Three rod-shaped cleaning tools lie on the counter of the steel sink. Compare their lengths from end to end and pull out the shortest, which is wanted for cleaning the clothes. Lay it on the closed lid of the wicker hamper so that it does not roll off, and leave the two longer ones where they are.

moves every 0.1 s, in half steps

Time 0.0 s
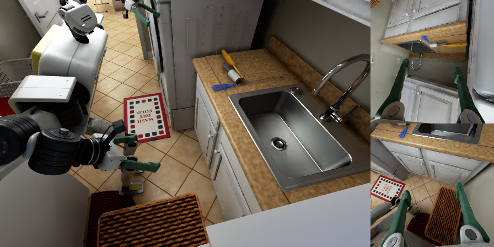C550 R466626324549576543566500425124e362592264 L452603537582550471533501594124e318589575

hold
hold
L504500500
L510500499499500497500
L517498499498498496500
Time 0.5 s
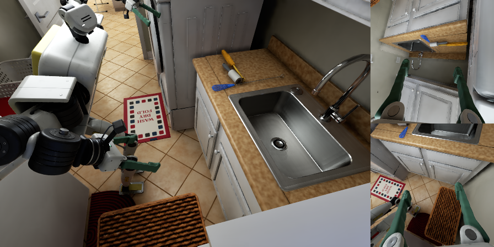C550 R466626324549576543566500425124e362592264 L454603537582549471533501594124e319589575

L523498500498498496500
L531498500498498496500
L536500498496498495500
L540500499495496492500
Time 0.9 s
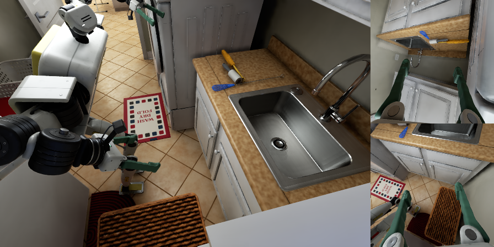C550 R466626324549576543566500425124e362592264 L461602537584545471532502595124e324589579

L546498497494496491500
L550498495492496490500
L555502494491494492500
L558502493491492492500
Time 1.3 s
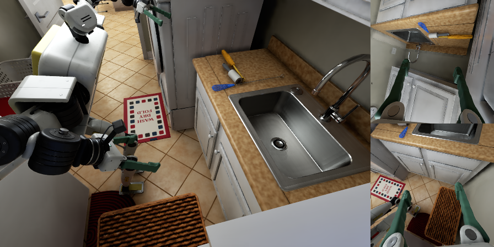C550 R466626324549576543566500425124e362592264 L472602535588538471529506596124e334591584

L561504492490492489500
L563506492487492490500
L565508490485490491500
L564512487485488491500
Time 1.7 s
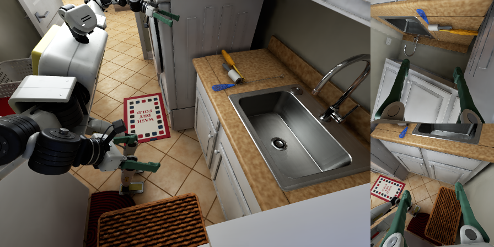C550 R466626324549576543566500425124e362592264 L486604533592529474523514596124e348596590

L565516485485488491500
L563520484484488492500
L560524485483486494500
L557526483481484493500
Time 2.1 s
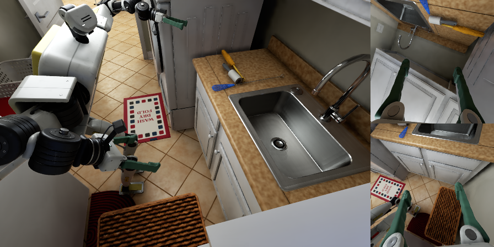C550 R466626324549576543566500425124e362592264 L500609530596522480514526596124e365603593

L554532484480484495500
L551538482480484498500
L546540481482482499500
L540544480481482500500
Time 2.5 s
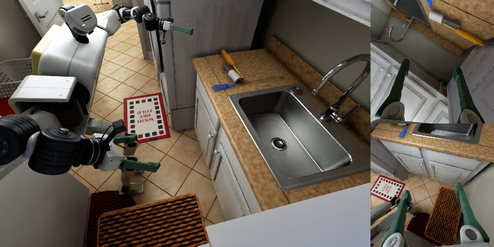C550 R466626324549576543566500425124e362592264 L510617526598518489503540592124e382614593

L536548480481482500500
L530552478480482502500
L525552478482482503500
L521552477484482504500
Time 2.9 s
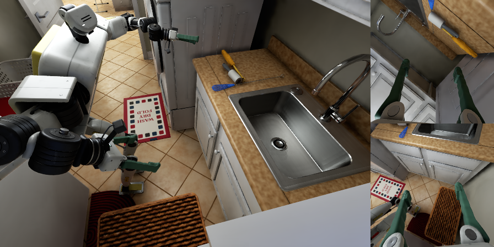C550 R466626324549576543566500425124e362592264 L517628521598519499490552585124e395625589

L516554477485482505500
L510552476485482505500
L506552475487484506500
L502548478487484506500
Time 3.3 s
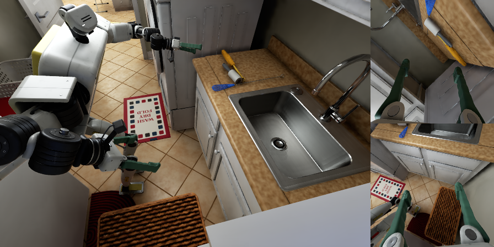C550 R466626324549576543566500425124e362592264 L519640516597524510478560577124e405636582

L499546478489486507500
L496542479489488507500
L495538481491488506500
L494534482494488506500
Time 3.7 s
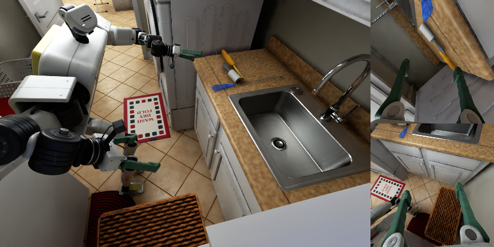C550 R466626324549576543566500425124e362592264 L518649511594530517467564569124e412645576

L495530485494490506500
L494526487495492504500
L495522490495494504500
L497510493
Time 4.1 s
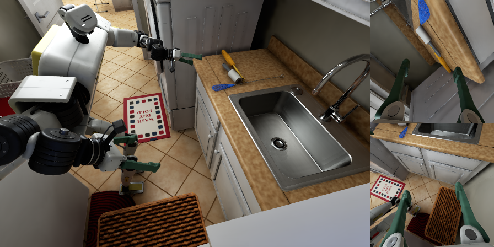C550 R466626324549576543566500425124e362592264 L517654509592534521462566565124e416648572

L497512493498498503500
hold
hold
hold
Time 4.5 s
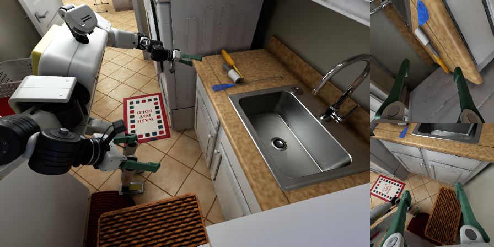C550 R466626324549576543566500425124e362592264 L516654508592534521461566564124e416651571

hold
L508500495495500501460
L516500496491500504460
L524502498487498506460
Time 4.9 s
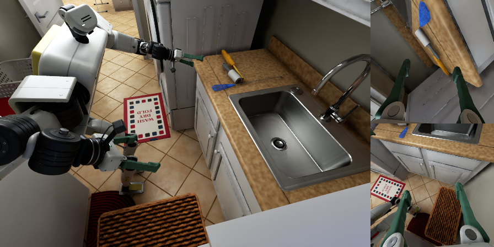C550 R466626324549576543566500425124e362592264 L519655508591538519459567561114e414660566

L529500501484496507460e489616395
L531500502481496507460e501598382
L534498502481496507500
L538500502480494509500
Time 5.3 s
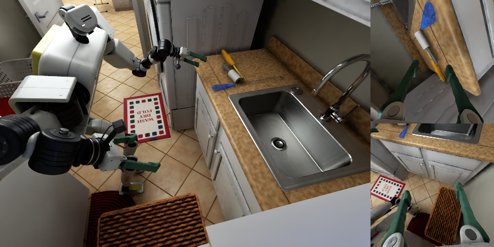C550 R466626324549576543566500425124e362592264 L526656508587547515452572550069e413684536

L542502504479492511500
L545502504478492513500e551498423
L555504503472490516500
L566506500465486519500
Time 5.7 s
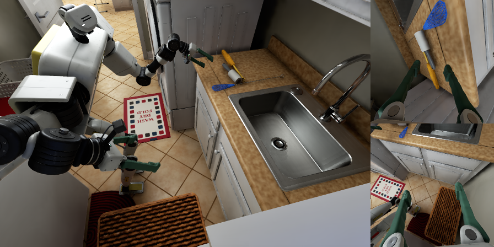C550 R466626324549576543566500425124e362592264 L536657508580559510441574532068e424686513

L574508498462482524500
L574508501463482527500
L574506501465482528500
L573506499465478528500
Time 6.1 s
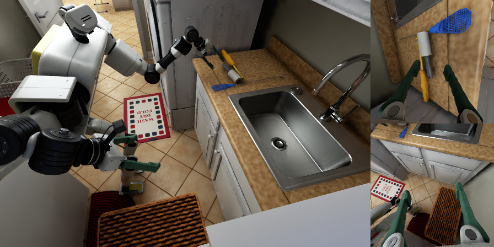C550 R466626324549576543566500425124e362592264 L553659508565576500424565504068e443672501

L569506497469478528500
L566504500473480526500
L561504499477480523500
L553504502480482521500
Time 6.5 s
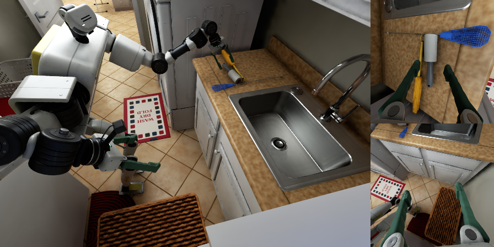C550 R466626324549576543566500424124e362592264 L566660507549587493414547480068e458651499

L546502502483484520500
L535500500486486515500e528428508
L523500500490490508500
L511500502
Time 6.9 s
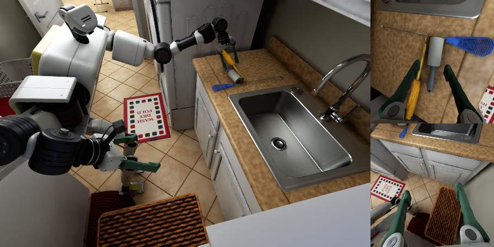C550 R466626324549576543566500425124e362592264 L573661507541591488412536469068e464635500

L504496500500498500500
hold
L502500501
L502502501
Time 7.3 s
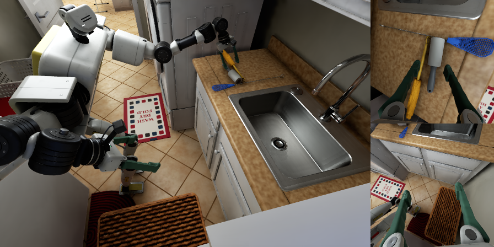C550 R466626324549576543566500425124e362592264 L573661507541591489412536469068e465634500

L503510499499500502500
L504522498499498506500
L509542496499498509500
L516558496501498510500
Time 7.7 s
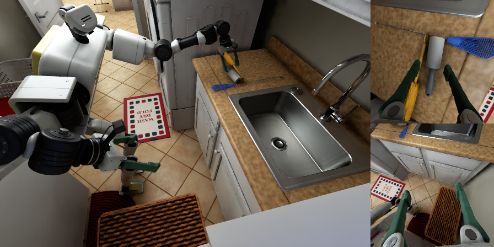C550 R466626324549576543566500425124e362592264 L575668507536592489411531468068e466631501

L516560496
L515548498
L513536498500500500500
L510524499
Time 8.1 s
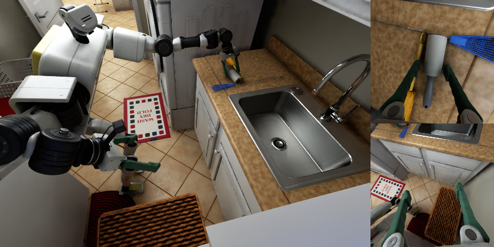C550 R466626324549576543566500425124e362592264 L578677506534593489410529468068e467624502

L507514500
hold
L502502501
hold
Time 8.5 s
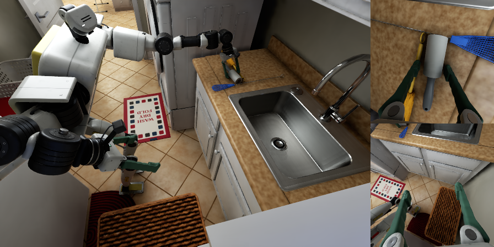C550 R466626324549576543566500425124e362592264 L578678506534593489410529468068e468622502

hold
L502502501498500499460
L502502501500500500460
L502502501500500500460
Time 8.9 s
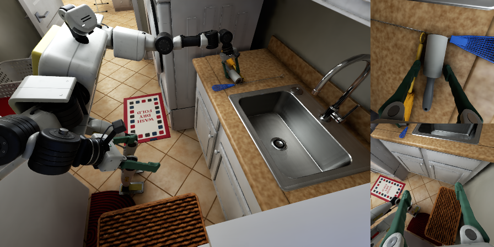C550 R466626324549576543566500425124e362592264 L578678506534593489410529467061e468621503

L502502501501500498460
L500502500501500498460
L500500500500500500490
L500500500500500500490
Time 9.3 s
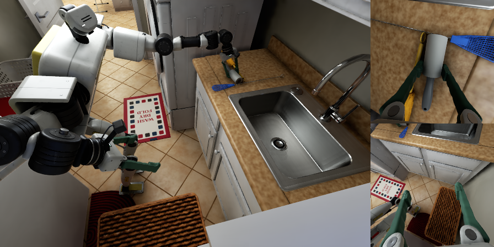C550 R466626324549576543566500425124e362592264 L578678506535593489410530467049e467623502

L500500500500500500490
hold
hold
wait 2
R506502509502504504460 L500496500
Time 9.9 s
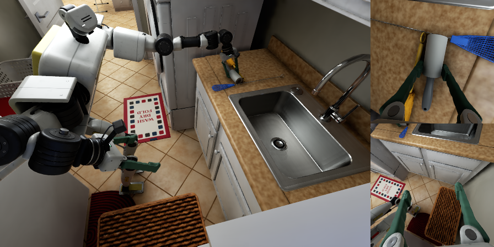C550 R466626324549576543566500425124e362592264 L578678506535593489410530467049e467623502

R516502519506508506460 L498488499
R531504537508514510460 L497476501
R542506551512518514500 L495470501
R546508558515520518460 L491464504
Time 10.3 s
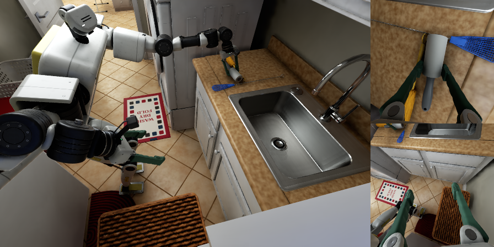C550 R472627331547577543558510419101e375590260 L578674506535593489410530467049e467624502

R546506558513522517500 L486464503
R542506554511522516500 L486466503
R528504538508514510500 L490476501
R517502522506508506500 L493484500
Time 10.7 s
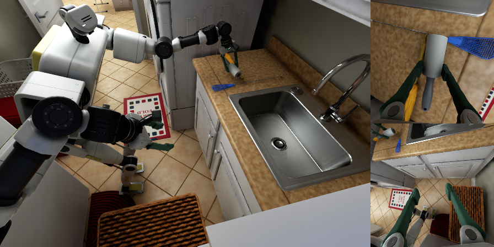C550 R481628342544579543544523413074e400594258 L575667507535593489410530467049e467627501

R511500513504506505500 L491488499
R509502512502506504500 L491488499
R511502513502506504500 L494490499
R512502514502506504500 L494490499
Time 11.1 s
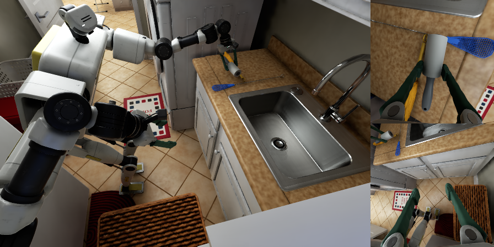C550 R483628345544579543539527412074e412599258 L573665507535593489410530467049e466629501

R512502514504506505500e540520510 L494490499
R511502513502506504500e532508510 L494490499
R511500513502504504500e529502510 L493488500
R511502516502504504500e527498509 L493488500
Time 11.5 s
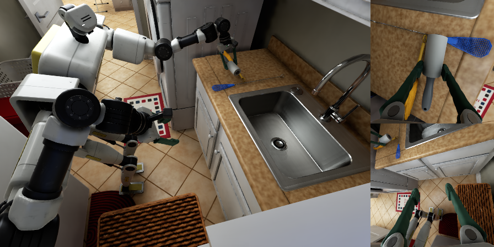C550 R486629348543579544535530411074e420601260 L572662506535593489410530467049e466630501

R511502516502506504500e524492507 L494490499e499500497
R528504535507514511500e551486519 L489482484500500496500e494526487
R549508562514524520500e588480537 L477478460500502493500
R565510581515532525500e611466553 L473482440501502491500
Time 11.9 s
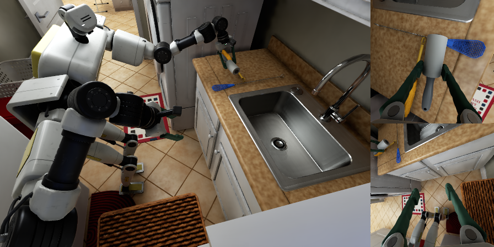C550 R492630356540580544522538410074e432599265 L569659503538592489411533468049e464636498

R569510584515534525500e600460558 L478494435501502491500
R567510582516534524500e583458557 L480500432499504490500
R563510582516534524500e573456558 L479500431500504488500
R563508582516534524500e566450565 L478500428500502488500
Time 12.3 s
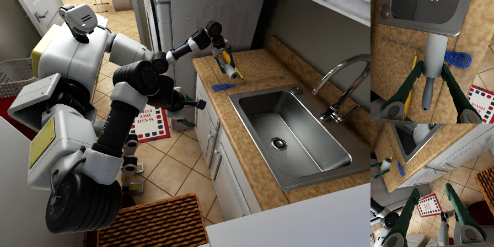C550 R507632374535583544491549413074e452589277 L564658488545588489414540470049e459647491

R564510583513534524500e561448565 L480500429500502488500
R567510582513536524500e562458572 L481502430499502490500
R567510582514536523500e563478578 L481500430499502490500
R565512581513534524500e563490582 L480500432500504488500
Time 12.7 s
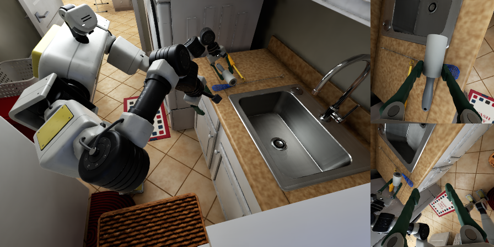C550 R521634391531585543460553425074e466580294 L560658473553584488417548471049e454656485

R564510583513534524500 L480500432500504488500
R564510583513536524500 L481500435499502490500
R563512585513536524500 L483500439501502491500
R563512585512536523500 L484500449500502493500
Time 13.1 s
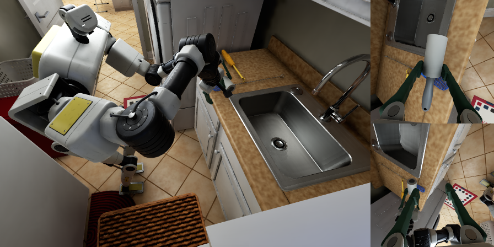C550 R535636409526586543433548444074e478579314 L555658458559580488421555472049e450662482

R564512583512536523500 L490500459500502493500
R561512577510532522500 L491500472
R552510569509528520500 L494500482499500497500
R539508552508522514500
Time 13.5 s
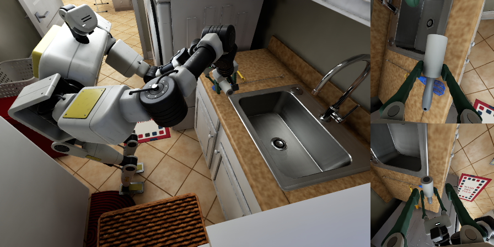C550 R549638425521588543414538465074e486579336 L553658452562577487423557473049e448664481

R523506532504514509500 L499500497
R511502516502508504500 L499498497500502500500
hold
R500502500
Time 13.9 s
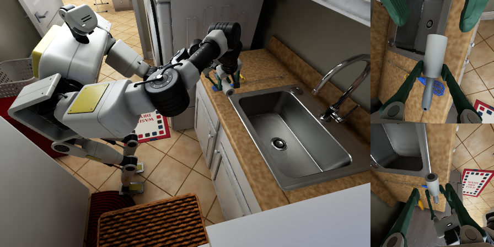C550 R552638430520588543411535472074e487579343 L553658451562577487423558473049e448664480

hold
L499500502
R502506504
R504518509
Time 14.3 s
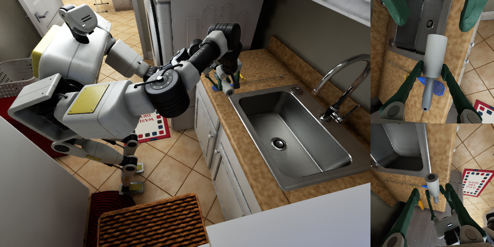C550 R552639430521588544411535472074e487580343 L553658451562577487423558473049e448664481

R507536519e505514515
R512554526e508524521
R515562530e511532525
R514560532e512534526
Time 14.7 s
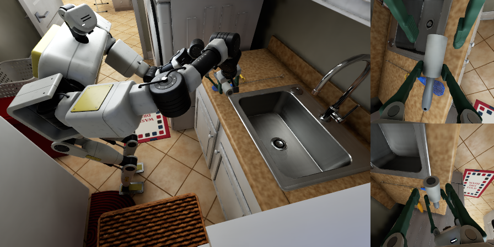C550 R554649435520588544411535472074e489585348 L553658451562577487423558473049e448664481

R512548523e507526523 L500500500
R507532516
R504516509
hold
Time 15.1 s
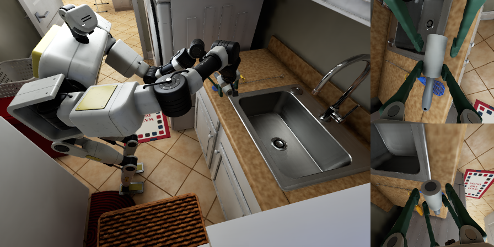C550 R556657439520588544411535472074e490589352 L553658451562577487423558473049e448664481

R500500500
R500500500502500501460
R500500500502500501460
R500500500500500500460
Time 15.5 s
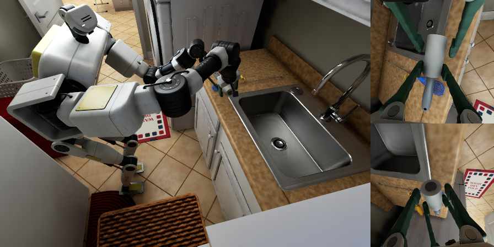C550 R556657439520587544411535472065e490589352 L553658451562577487423558473049e448664481

R500500500500500500460
R500500500500500500460
R500500500500500500490
R500500500500500500490
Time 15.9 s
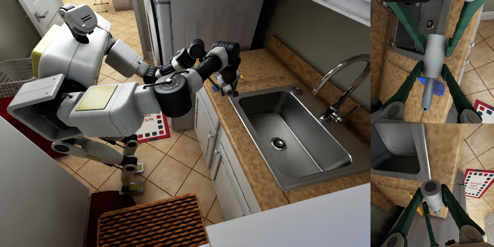C550 R556657439520587544411535472049e490589352 L553658451562577487423558473049e448664481

R500500500500500500490
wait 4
L500500500500500500527
hold
hold
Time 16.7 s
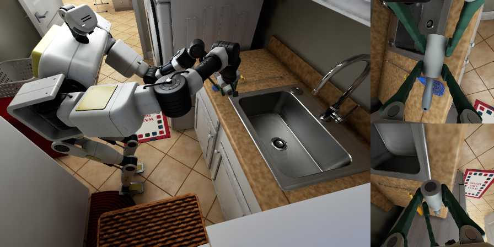C550 R556657439520587544411535472049e490589352 L553658451562577487423557473052e448664481

hold
hold
hold
R500498496 L497498501
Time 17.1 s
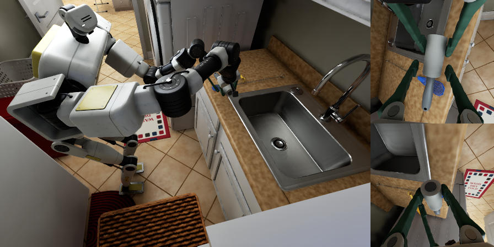C550 R556657439520587544411535472049e490589352 L553658451562577487423558473076e448664481

R504496486 L492490502
R507496474 L483480501
R504498458498498499500 L469462505
R502502447496494495500 L460450516
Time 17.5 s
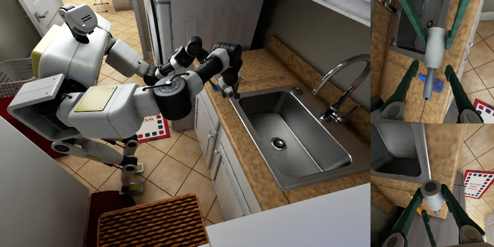C550 R557657433520588544411535471049e490589348 L549654452562577487423558473076e448664482

R493506442492488493500 L457448540
R482514438489482491500 L465460563500500500500
R464524432484472488500 L482480573
R450534423477464484500 L496498568
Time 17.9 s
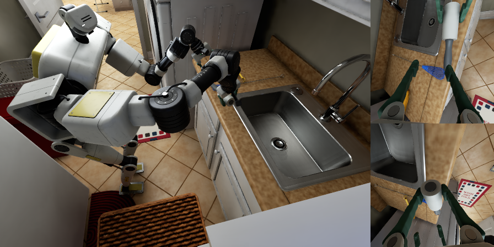C550 R553660420521590539419538456049e488589335 L542645464563577487423558473076e448665487

R444540419475460480500e481492423 L501504549
R441540415475458480500e475488424 L500502528
R440540414474458482500e475494429 L500500512
R440540417474458484500
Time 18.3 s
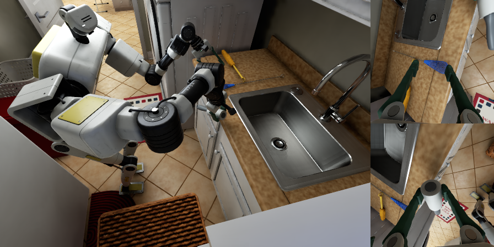C550 R540669402525592528443538427049e483588318 L543646471562577487423558473076e448665488

R442540418473458486500
R441542415472458488500
R442540418472458488500
R442540418471458490500
